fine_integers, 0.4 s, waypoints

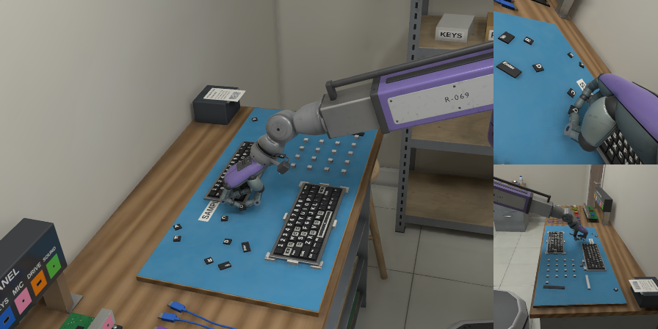R 688 -112 30, 0 0 -100, 100 10 0, 0, tips 18 35 104, 19 59 104, 7 32 74, -8 29 68, -17 30 59. Base. Camera 597 1015 872, 5 -84 -54, -100 -1 -8
68827,-11203,2963,21079,23281,-10,0,1802,3488,10435,1921,5941,10413,693,3177,7406,-794,2861,6758,-1667,3021,5865,0,0,0

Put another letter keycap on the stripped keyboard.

66846,-8619,4060,18638,25447,170,0,1776,3843,10165,2007,5401,10090,689,3191,7163,-796,2875,6415,-1650,3034,5802,-1,-2,0
